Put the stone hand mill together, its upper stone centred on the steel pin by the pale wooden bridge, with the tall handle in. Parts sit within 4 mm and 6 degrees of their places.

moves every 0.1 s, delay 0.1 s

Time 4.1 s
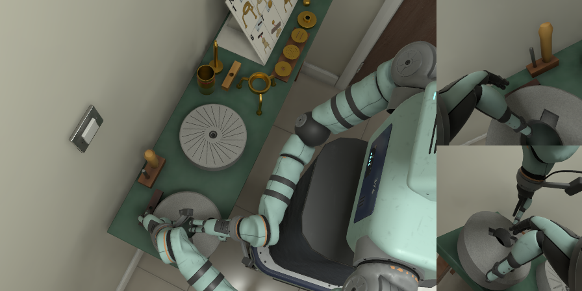C573 R501817280474596494407477530081t513490603i518589604m503590605e567770343 L468816291521594526595488470080t513510603i518411604m503411605e536772222

R502512502e491493502 L501512502
R501514502e492493500 L501513501
R501512501e492492498 L501513500
R501511500e494493496 L501513501
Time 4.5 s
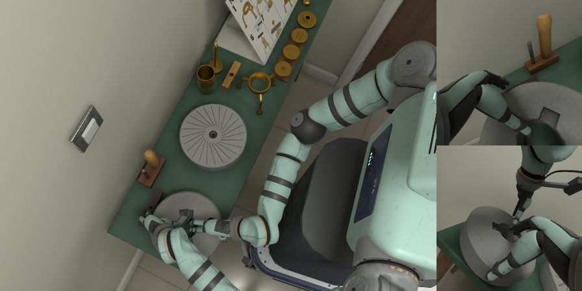C573 R501823281474596494407477530081t513490603i518589604m503590605e564767343 L468822291520595526594488469080t513510603i518411604m503411605e537773223

R501511501e496496496 L502512501
R501508501e498498496 L501508501
R501505500 L501504500
L501501500
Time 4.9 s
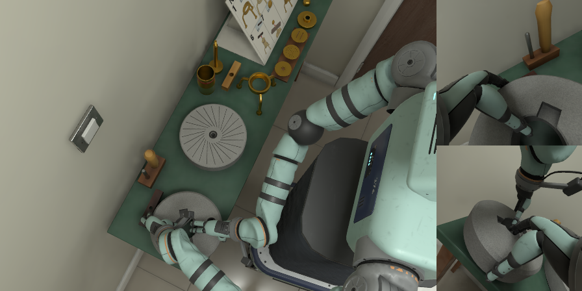C573 R500827281474596494407477530081t513489603i518589604m503590605e563766341 L468827291520594526594488469080t513510603i518411604m503411605e537773225

hold
hold
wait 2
R502498502
hold
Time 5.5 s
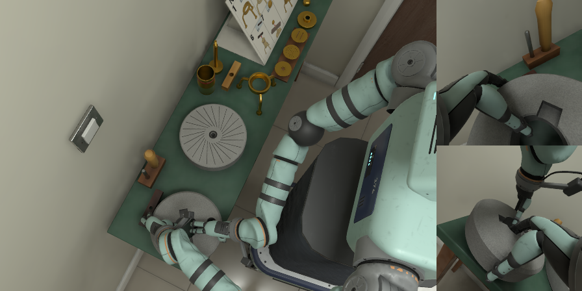C573 R501828281474596494407477530081t513489603i518589604m503590605e563766341 L468828291520595526594488469080t513510603i518411604m503411605e537774225

R502498501
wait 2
Rt500502501i500498501m500497500 Lt500498501i500502501m500503500
Rt500505501i500495501m500495500 Lt500495501i500505501m500505500
Rm500495500 Lt500496501m500505500
Rt500506500i500495500m500495500 Li500506500m500505500
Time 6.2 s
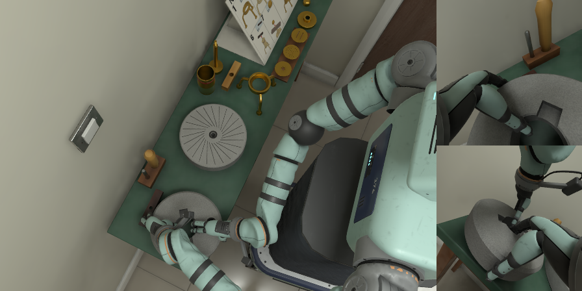C573 R501828281474596494407477530080t513493604i518585605m503586605e563766342 L468828291520595526594488469080t513507604i518415605m503414605e537774225

Rt500506500i500495500m500495500 Li500505500m500505500
Rt500501500i500495500m500495500 Li500505500m500505500
Ri500501500m500495500 Li500500501m500505500
Rt500511501i500495501m500498500 Lt500493502i500504501m500502500
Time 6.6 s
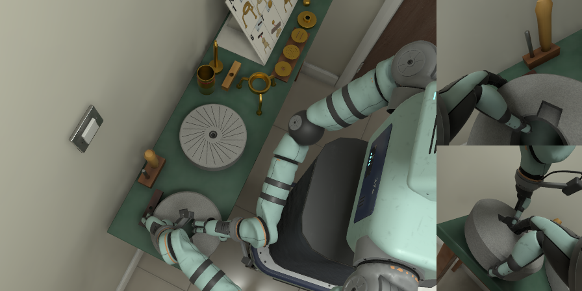C573 R501828281474596494407477530074t513495604i518581605m504581605e563766342 L468828291520595526594488469075t513507604i518419605m503419605e537774225

Rt501526501i500487501m500495500 Lt500478502i500513501m500505500
Rt502538498i499478501m500490500 Lt501465501i499522500m500510500
Rt502540497i499476500m500488500 Lt501462499i499525499m500512499
Rt502539496m500487500 Lt500466498m500513499
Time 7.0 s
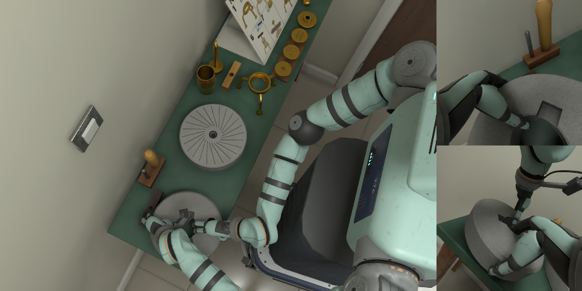C573 R501828281475597493407478530070t513498604i517580605m504581605e563766342 L468828291520595526594488469069t514501605i518420606m503420605e538774225

Rm500488499 Li499526499
hold
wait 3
R499498501 L503499500
R497498502 L505499499
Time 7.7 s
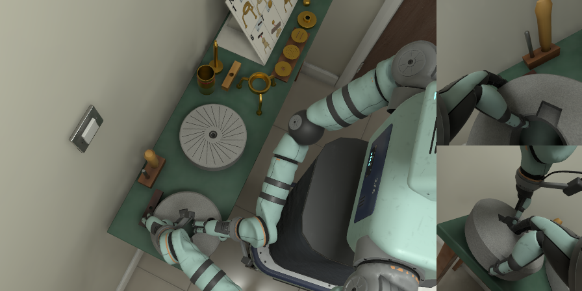C573 R501828281475597493407478529070t512498605i517579606m504580605e563766342 L468828291519595526595489469067t513500605i518420606m503420605e538774225

R495498503 L506499499500500499500
R494498503 L508499498t500470499m501515499
R493498504i500482499m500492500 L509499498
R493498504i500480499m500492500 L509499498t501470498i499527500m501515500
